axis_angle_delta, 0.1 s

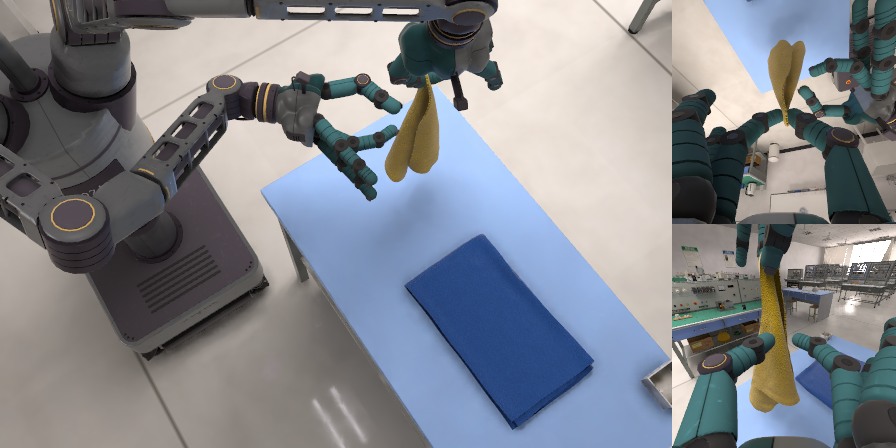R 520 610 1208, 67 74 -3, 74 -67 0, 28, tips 0 -30 231, 37 161 210, 0 26 234, -37 159 211. L 551 680 1338, -25 9 -96, -36 -93 1, 0, tips 0 17 232, 37 -124 232, 0 -11 235, -37 -124 232. Camera 1093 176 2396, -34 17 -93, 54 84 -5

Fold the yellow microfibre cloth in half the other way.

right position: 0.2 0.1 0.3; rotation: 0.65 -0.73 0.21 0.3; gripper: 3.1; thumb: 0.0 -0.1 0.0; index: 0.0 0.3 -0.3; middle: 0.0 0.2 0.1; ring: 0.0 0.6 -0.6
left position: 0.0 -0.1 -0.8; rotation: 0.04 0.03 -1.00 8.5; thumb: 0.0 -1.7 -0.8; index: 0.0 -0.1 0.0; middle: 0.0 2.7 -1.3; ring: 0.0 0.0 0.0
